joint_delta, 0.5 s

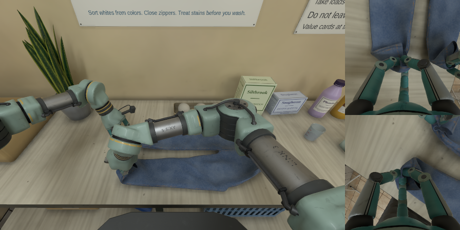R joints 81 -4 -97 100 -143 83 -5, 413 195 924, 22 33 -92, 4 -94 -33, 2, tips 0 -11 145, 9 1 147, -6 4 147. L joints 82 41 -93 80 -98 85 -132, 545 196 924, -9 -37 -92, -77 -56 30, 2, tips 0 4 146, 0 -9 145, -15 -1 144. Torso joints 407. Base. Head 0 42. Camera 111 3 1449, 74 0 -67, 0 -100 0

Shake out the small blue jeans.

R501499501499501500499537t500527482i464483467m536479465 L503500500499500503499534t500472479i471525468m533512476 B500500500
